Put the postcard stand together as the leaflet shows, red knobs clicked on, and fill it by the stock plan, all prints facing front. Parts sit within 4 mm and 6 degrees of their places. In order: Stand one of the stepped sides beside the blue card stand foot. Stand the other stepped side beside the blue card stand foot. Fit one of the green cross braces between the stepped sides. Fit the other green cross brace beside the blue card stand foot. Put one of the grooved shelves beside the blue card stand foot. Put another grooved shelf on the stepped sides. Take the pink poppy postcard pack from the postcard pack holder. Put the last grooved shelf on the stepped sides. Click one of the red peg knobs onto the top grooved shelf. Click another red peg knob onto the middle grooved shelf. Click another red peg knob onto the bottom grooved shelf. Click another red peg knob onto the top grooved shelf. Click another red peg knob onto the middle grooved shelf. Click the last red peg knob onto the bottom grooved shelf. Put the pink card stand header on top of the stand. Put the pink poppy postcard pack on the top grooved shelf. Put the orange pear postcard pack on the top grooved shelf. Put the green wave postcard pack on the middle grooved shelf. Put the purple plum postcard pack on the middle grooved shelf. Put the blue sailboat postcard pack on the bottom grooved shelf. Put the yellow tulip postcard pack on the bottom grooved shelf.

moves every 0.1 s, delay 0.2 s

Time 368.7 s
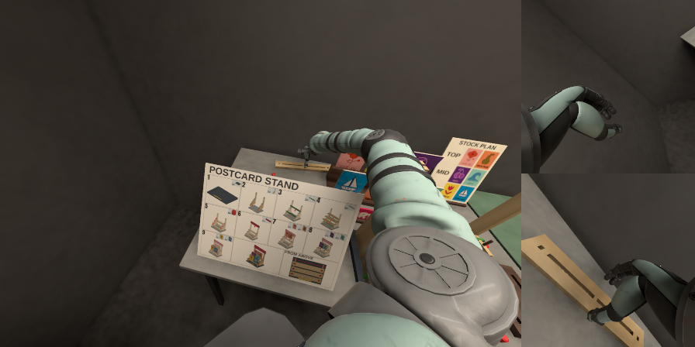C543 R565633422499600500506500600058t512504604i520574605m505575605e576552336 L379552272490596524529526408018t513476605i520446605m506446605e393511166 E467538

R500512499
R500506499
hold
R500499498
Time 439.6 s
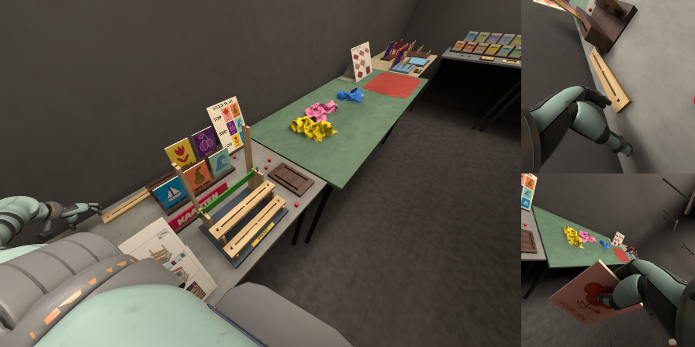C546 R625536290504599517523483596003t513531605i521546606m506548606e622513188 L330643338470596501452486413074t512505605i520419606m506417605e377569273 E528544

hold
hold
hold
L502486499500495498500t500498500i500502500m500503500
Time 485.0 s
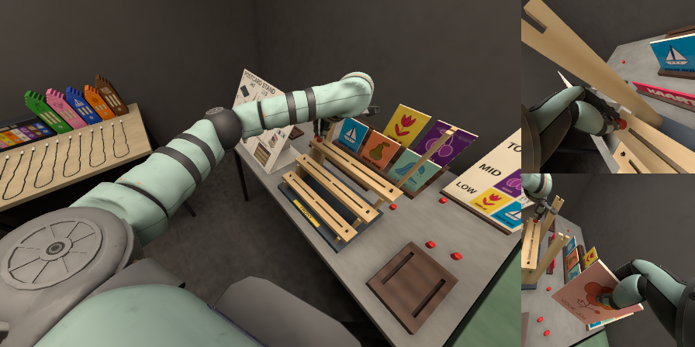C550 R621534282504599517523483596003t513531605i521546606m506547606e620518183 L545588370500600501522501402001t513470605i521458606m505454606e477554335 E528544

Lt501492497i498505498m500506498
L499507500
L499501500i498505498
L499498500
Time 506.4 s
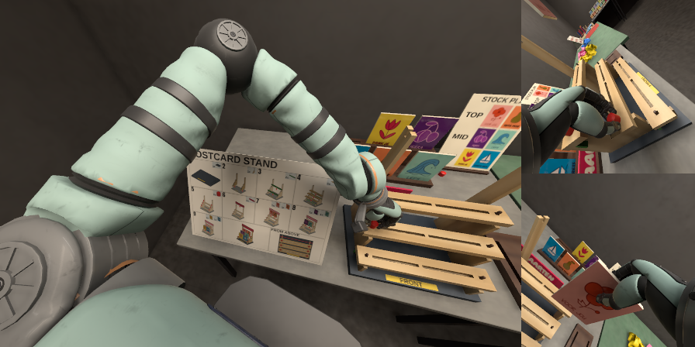C550 R621535282504599516523483596003t513531605i521546606m506547606e620518183 L566604300502600501400502504010t513471605i520448605m505449606e487517326 E528544

L498501498t499500500i501500500m500499500
Lt500501500i500499500
Lt500501500i500498500m500498500
L499499498t500502500i499498500m500498500
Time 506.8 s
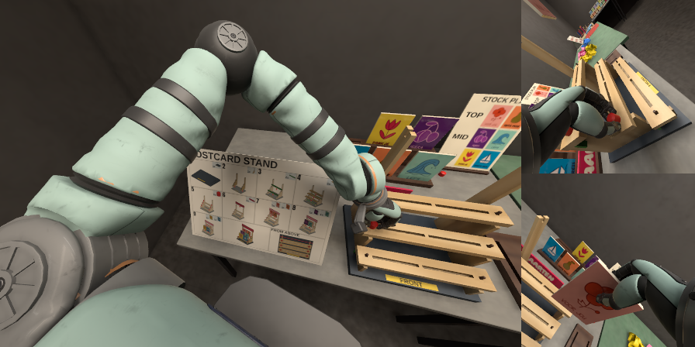C550 R621535282504599516523483596003t513531605i521546606m506547606e620518183 L566605300502600501400502504012t513472605i520447605m505449606e487518326 E528544

L500498498t500503500i500497500m500497500
L499490499500500501500t500506500i500495500m500494500
L499482499499500502500i500497501
L499486499i500499501m500497500
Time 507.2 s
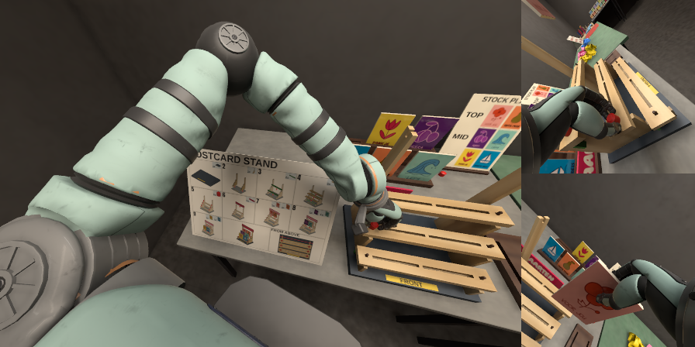C550 R621535282504599516523483596003t513531605i521546606m506547606e620518183 L567604299501600500400501504017t513475605i520444605m505446606e488516325 E528544

Li500501500
hold
hold
hold
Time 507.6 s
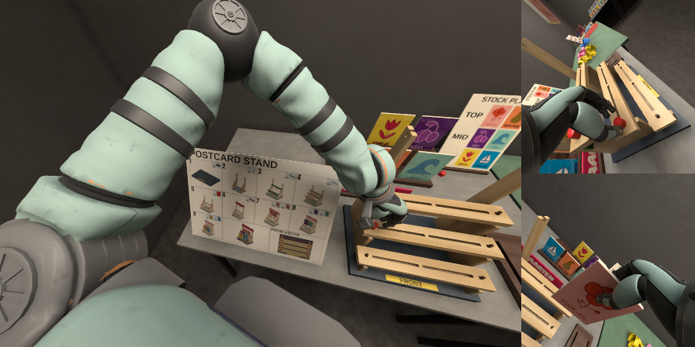C550 R621535282504599516523483596003t513531605i521546606m506547606e620518183 L567600300500600500400500504024t513479605i520443606m505442606e488512323 E528544

hold
Lt500494500i500505500m500506500
L498499499
L498500499t500494500m500506500
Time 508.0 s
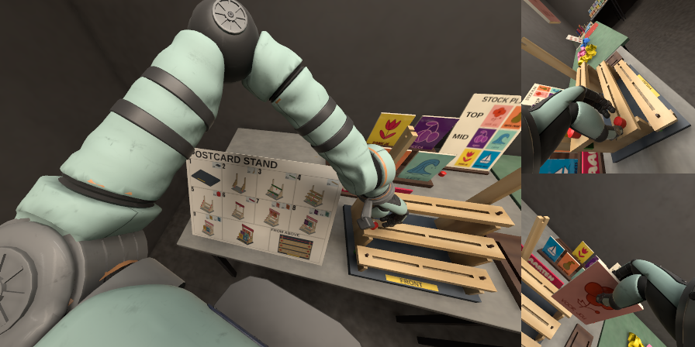C550 R621535282504599516523483596003t513531605i521546606m506547606e620518183 L567600299500600500400500504022t513478605i520444605m505443606e488512323 E528544

Lt500494500i500505500m500506500
L499501499t500495500i500505500m500506500
L499503499t500495500i500505500m500506500
L498505499t500494500i500505500m500506500
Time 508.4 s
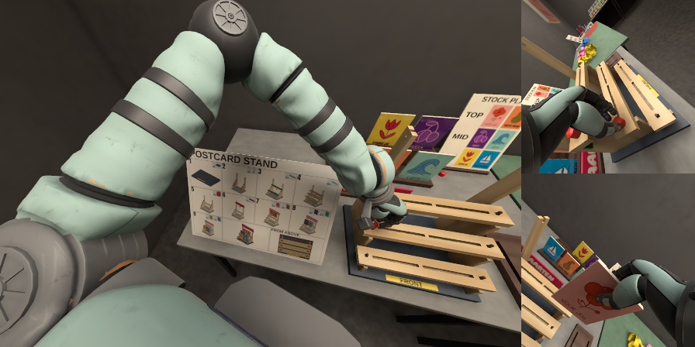C550 R621535282504599516523483596003t513531605i521546606m506547606e620518183 L567601299500600500400500504008t513471605i520450605m505451606e488513323 E528544

L498506499t500499500i500505500m500500499
L498509500i500505500
L498511500t500495498i500501499m500506497
L498510500t500491497i499502498m500508497
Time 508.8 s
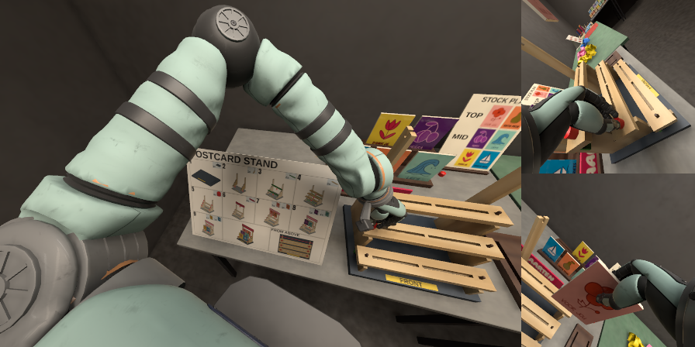C549 R621535282504599517523483596003t513531605i521546606m506547606e621518183 L567602300500600500400500504003t513469605i520455606m505450606e489515324 E528544

L498508500m500509498
L498503500500500501500
L498498500
L498498500
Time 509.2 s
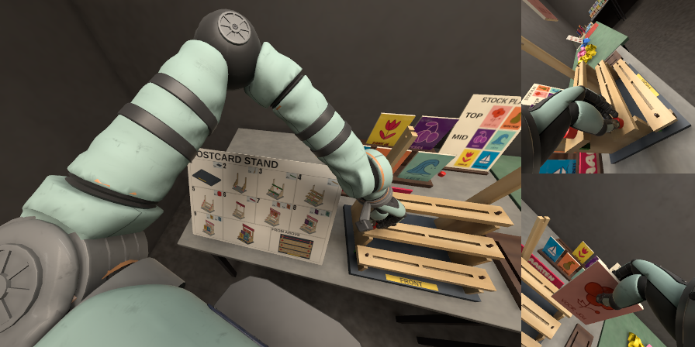C549 R621535283504599516523483596003t513531605i521546606m506547606e621518183 L567602300500600500400500504003t513468604i520455605m505450607e489515324 E528544

hold
L497499499
Lt500492498i499502500
Lt500491497m500509495
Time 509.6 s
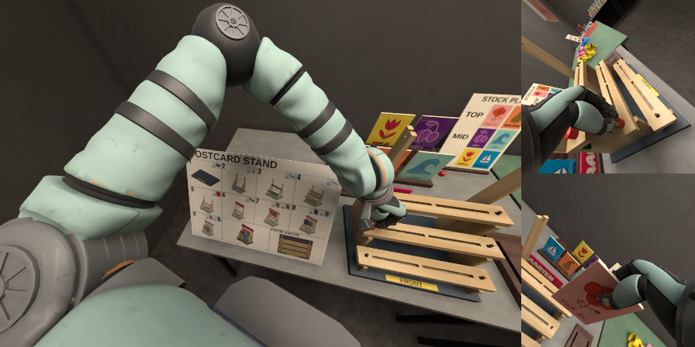C550 R621535282504599516523483596003t513531605i521546606m506547606e620518183 L567601299500600500400500504000t513466604i520456604m505451607e488514323 E528544

Lm500509496
L498498499t500494498i500501500m500508496
L498491499t500498499i500497500m499504497
L498483499t500506500i501492501m499498498e500483491
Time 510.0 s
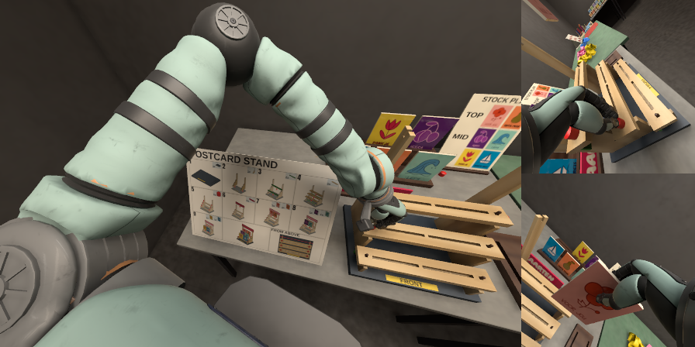C550 R621535282504599516523483596003t513531605i521546606m506547606e620518183 L567601299500600500400500504000t513465604i519456605m506451607e488513323 E528544

L498480499t500513501i501488500m500489500
L499483499t500513501
L499490500m500493500
hold
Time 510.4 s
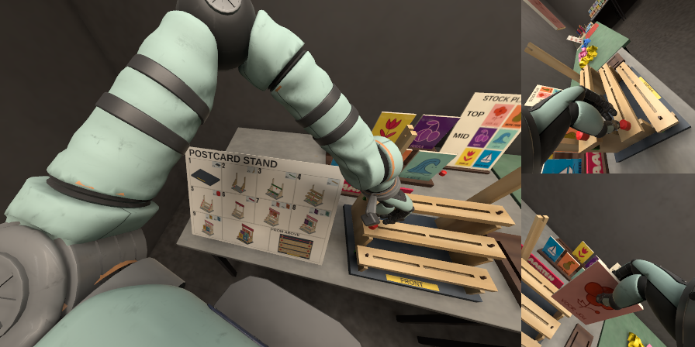C550 R620534282504599516523483596003t513531605i521546606m506547606e620518183 L567594299500600500400500504015t513474604i520446605m506446605e487506320 E528544

L498499500
hold
hold
hold
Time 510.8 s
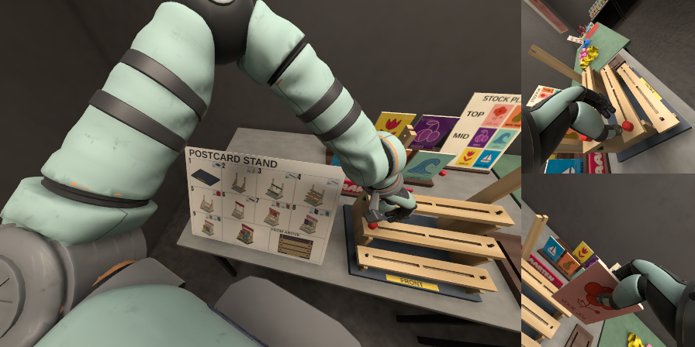C550 R620534282504599516523483596003t513531605i521546606m506547606e620518183 L567593299500600500400500504021t513478605i520444605m505443605e487505319 E528544

L498484499
L498470499
L498474499
L498485499
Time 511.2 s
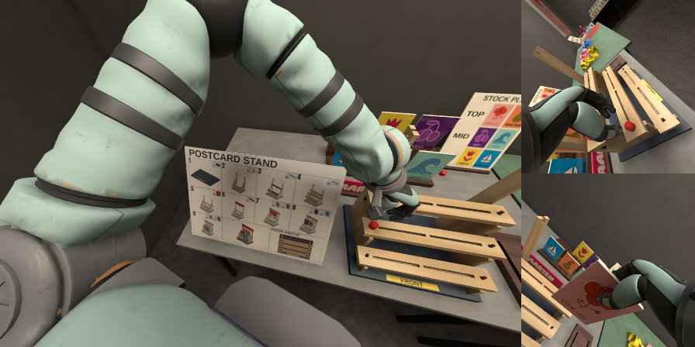C550 R620534282503599516523483596003t513531605i521546606m506547606e620518183 L566587299500600500400500504021t513478605i520444605m505443605e485500317 E528544

hold
hold
hold
L499498499
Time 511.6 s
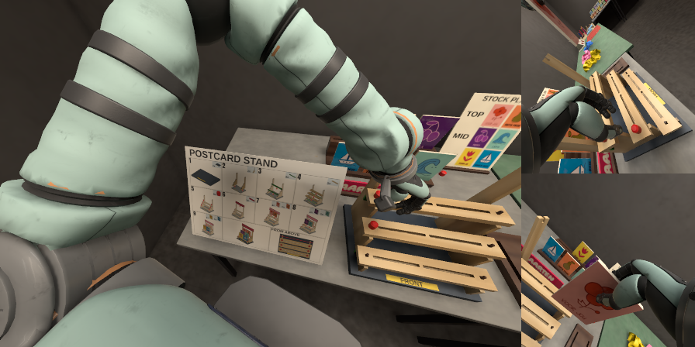C550 R621534282504599516523483596003t513531605i521546606m506547606e620518183 L567583299500600500400500504021t513478605i520444605m505443605e484499317 E528544

hold
hold
R498497499
R498492499e501496501 L498493499e497503506
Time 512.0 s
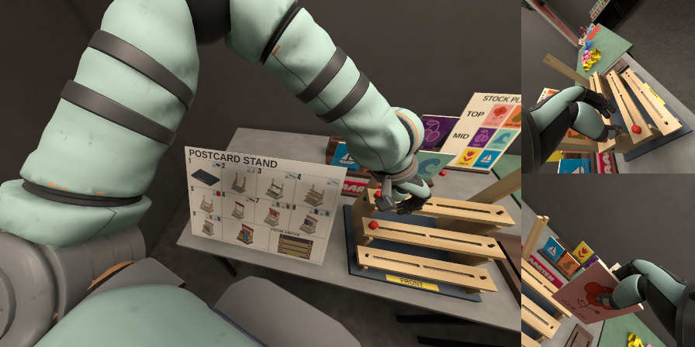C550 R620534282504599516523483596003t513531605i521546606m506547606e620518183 L567583299500600500400500504021t513478605i520444605m505443605e484499317 E528544

R498484499e501490501 L498485499e493503511
R497477498e501485501 L498477499501500499500e492501511
R497473498e502485504 L498473499e491499510
R498476499e503486504 L498477499e494498507
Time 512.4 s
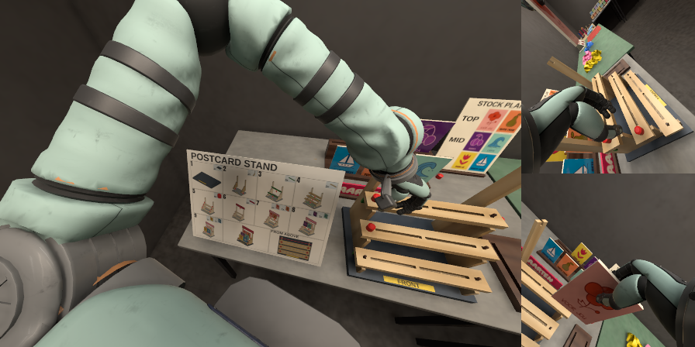C549 R621533283504599517523483596003t513531605i521546606m506547606e621519185 L567582301500600501400500504021t513478605i520444605m505443605e482504322 E528544

R499480500e502486503 L499481500e497497505
R499482501e502486503 L500482500e497497504
R499482501e502487503 L499483500e497498504
R499483501e502489503 L498484500e497500505
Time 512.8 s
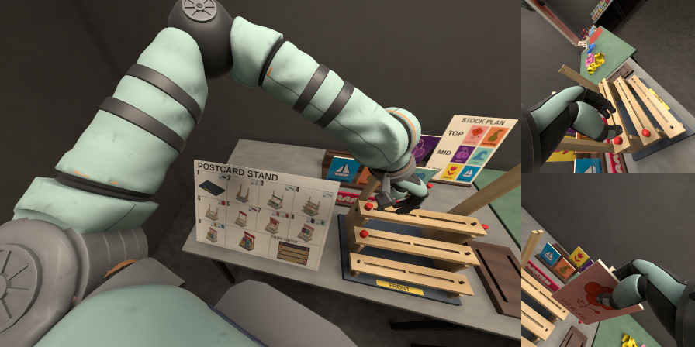C547 R623533287503599516523483596003t513531605i521546606m506547606e624522189 L570582304500600501400500504021t513478605i520444605m505443605e481511328 E528544

R499488501e502490502 L498488500499500500500e498504506
Re502494500 Le499507505
R498499500 L499499500
L499500500
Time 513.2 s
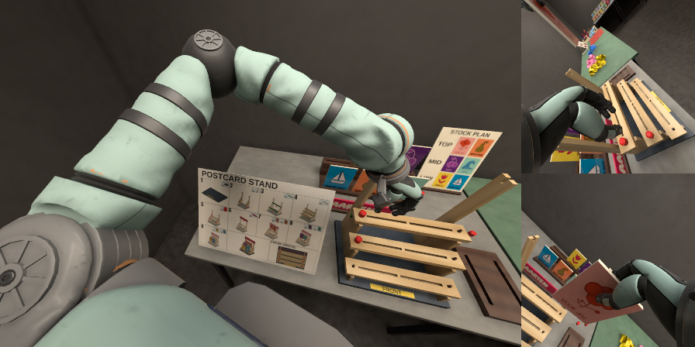C546 R625536289503599516523483596003t513531605i521546606m506547606e626525192 L571585307500600500400500505021t513478605i520444605m505443605e481519333 E528544

hold
hold
B500499500
B500495501
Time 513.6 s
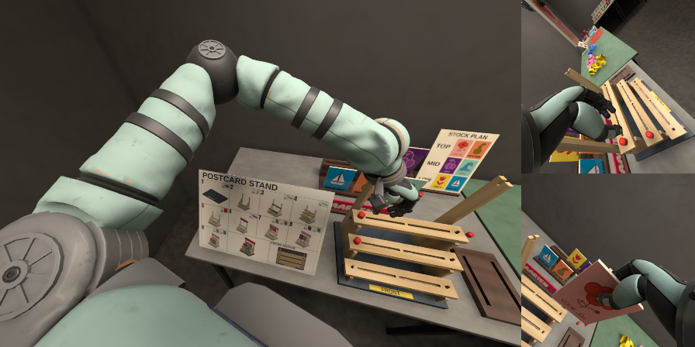C546 R625537290503599516523483596003t513531605i521546606m506547606e626525192 L571585307500600500400500505021t513478605i520444605m505443605e481520333 E528544

B501488503
B501481506
B501474508
B502467509
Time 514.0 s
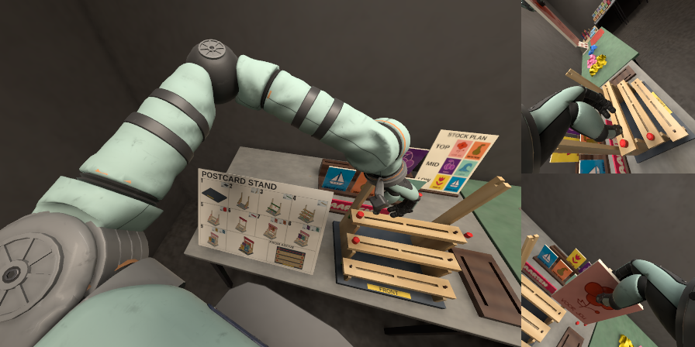C546 R625536289504599516523483596003t513531605i521546606m506547606e628525191 L571585307500600500400500505021t513478605i520444605m505443605e483520332 E528544

B502460510
B502454512
B503449514
B504445515
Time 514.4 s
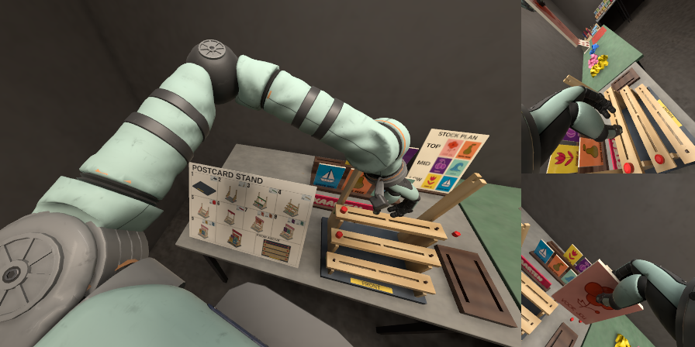C546 R625536289504599516523483596003t513531605i521546606m506547606e627525192 L571585307500600500400500505021t513478605i520444605m505443605e482520332 E528544

L500499499 B504441516
B503438517
B504435518
B504434518
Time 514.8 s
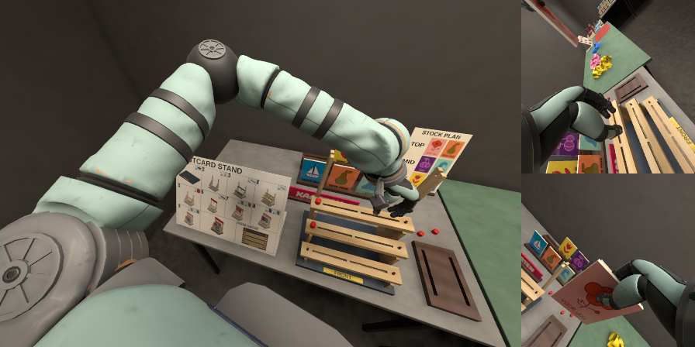C546 R625537290504599516523483596003t513531605i521546606m506547606e626525192 L571585307500600500400500505021t513478605i520444605m505443605e482520333 E528544

B504433518
B504433518
B504433518
B504435518
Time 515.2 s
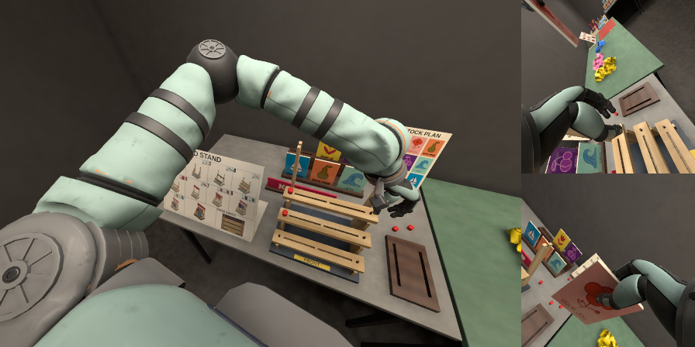C546 R625537290504599516523483596003t513531605i521546606m506547606e626525192 L571585307500600500400500505021t513478605i520444605m505443605e481520333 E528544

B504438517
B504442516
B503445515
B503449514
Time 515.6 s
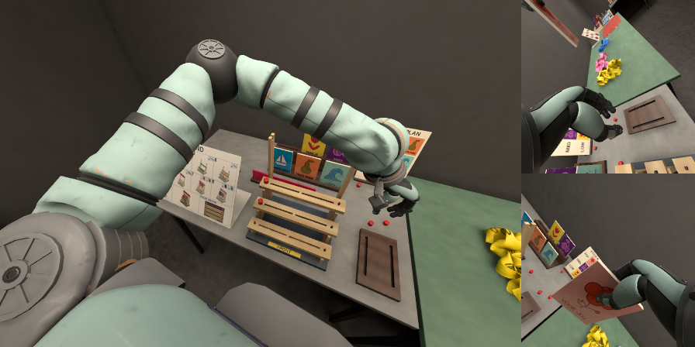C546 R624537290503599516523483596003t513531605i521546606m506547606e625525193 L571585307500600500400500505021t513478605i520444605m505443605e480520333 E528544

B503455512
B502461511
B501467509
B501474507
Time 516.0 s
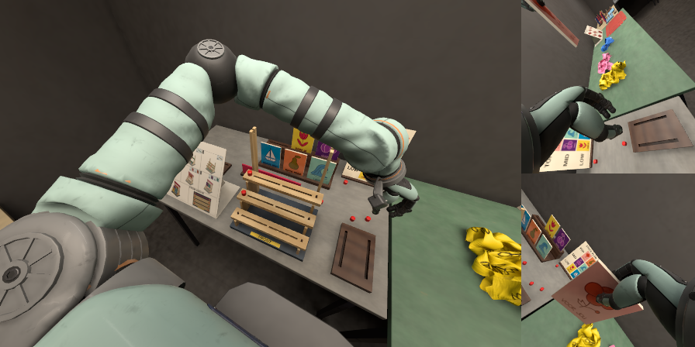C546 R624537290503599516523483596003t513531605i521546606m506547606e625525193 L570585307500600500400500505021t513478605i520444605m505443605e480520334 E528544

B501481505
B501488503
hold
hold
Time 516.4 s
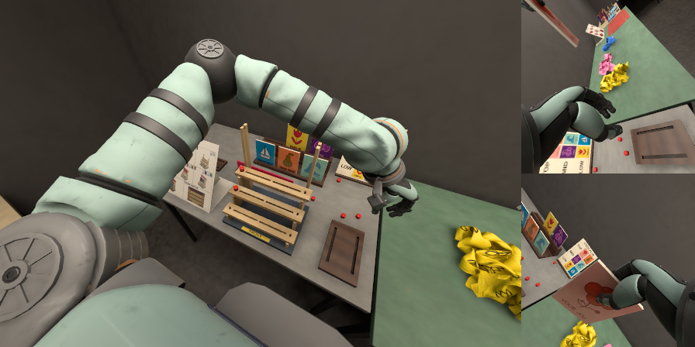C546 R624537290503599516523483596003t513531605i521546606m506547606e625525193 L570585307500600500400500505021t513478605i520444605m505443605e480520334 E528544

hold
hold
hold
hold
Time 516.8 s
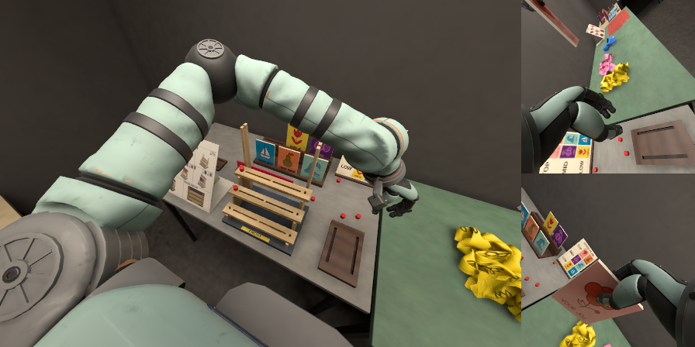C546 R625536290504599516523483596003t513531605i521546606m506547606e626525192 L571585307500600500400500505021t513478605i520444605m505443605e482520333 E528544

hold
hold
hold
L498488503500496500500t500503500i500497500m500498500
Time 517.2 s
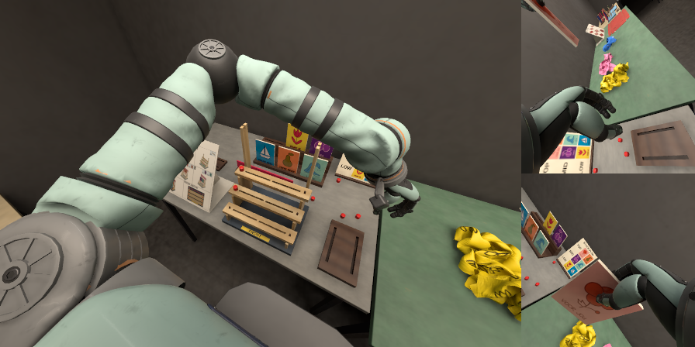C546 R625537290503599516523483596003t513531605i521546606m506547606e625525192 L571585307500600500400500505021t513478605i520444605m505443605e481520333 E528544

L501481508500492500500t500504500i500496500m500496500
L505494518500488500500t500504500
L507514528500487500500
L508528531500488499500
